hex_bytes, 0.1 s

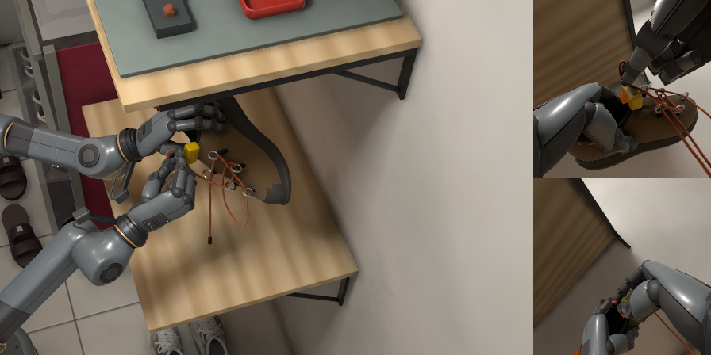R -85 1223 932, 22 -19 96, 87 -41 -28, 0, tips 10 38 122, 24 49 123, 6 45 63, -14 42 57. L -30 1254 1005, 98 18 9, -18 98 -7, 58, tips 17 -9 124, 27 -81 125, 6 -86 125, -16 -88 121. Camera 1558, 4 81 59, 100 -5 0

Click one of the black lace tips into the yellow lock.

80080C8018257E682FFF38008008008008008008008008008008008008008008008008008008E1800800800800800800800800800800800800
